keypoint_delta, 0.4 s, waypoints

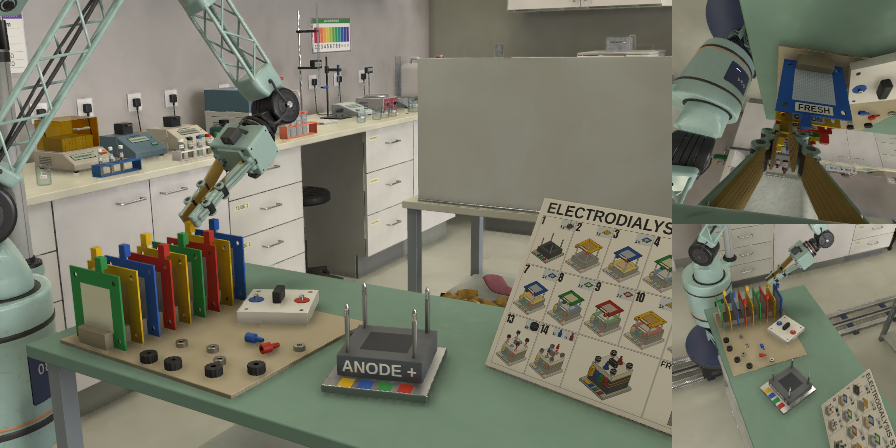R -308 361 1625, -48 57 -66, 81 0 -59, 16. Base. Camera 1397, -1 23 97, 100 3 0

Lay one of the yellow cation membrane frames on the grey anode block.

R504439496505502498497502504 B500500500
